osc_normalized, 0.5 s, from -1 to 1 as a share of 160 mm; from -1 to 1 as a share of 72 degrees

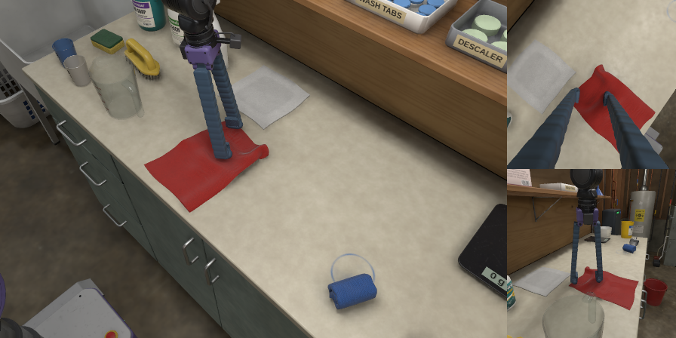R 773 -166 27, 7 -12 -99, -87 -50 0, 84. Camera 277 -747 882, 43 42 -80, 69 -72 -1

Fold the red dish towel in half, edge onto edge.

[0.025, 0.004, 0.154, -0.032, -0.013, 0.017, 0.15]
